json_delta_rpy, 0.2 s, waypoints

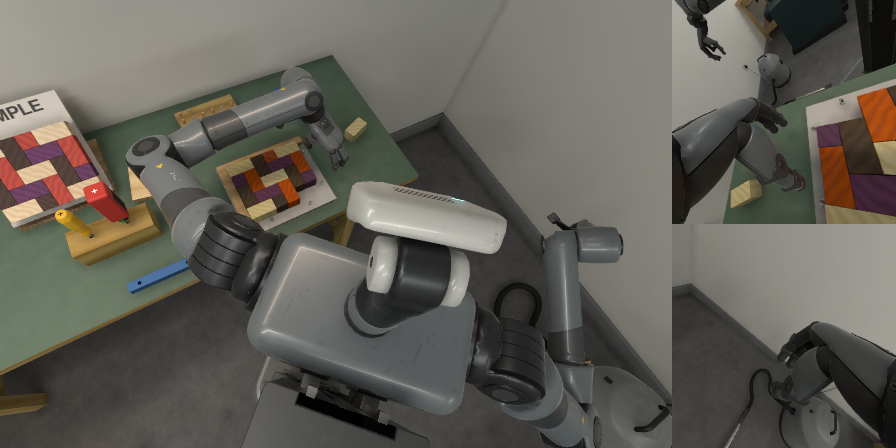R 460 -480 121, 3 -2 -100, 79 -61 3, 33, tips 17 22 123, 26 72 124, 6 71 125, -13 40 67. L 505 194 90, 12 7 -99, 26 96 10, 81, tips 16 2 124, 28 -96 125, 6 -95 125, -13 -40 67. Base. Camera -48 62 905, 41 4 -91, 31 -95 10

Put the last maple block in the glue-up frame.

{"right": {"position": {"x": -0.2, "y": 0.1, "z": 0.0}, "thumb": {"thumb_x": -0.1, "thumb_y": -0.1, "thumb_z": -0.1}, "index": {"index_x": 0.2, "index_y": -0.4, "index_z": 0.1}, "middle": {"middle_x": 0.0, "middle_y": 0.1, "middle_z": 0.1}, "ring": {"ring_x": -0.2, "ring_y": 0.0, "ring_z": -0.5}}, "left": {"position": {"x": 18.2, "y": -5.1, "z": 0.0}, "rotation": {"roll": -2.8, "pitch": -0.2, "yaw": 8.5}, "thumb": {"thumb_x": 0.2, "thumb_y": -0.3, "thumb_z": 0.0}, "index": {"index_x": -0.2, "index_y": -0.2, "index_z": 0.0}, "middle": {"middle_x": 0.0, "middle_y": 0.1, "middle_z": 0.0}, "ring": {"ring_x": -0.1, "ring_y": 0.0, "ring_z": 0.1}}}
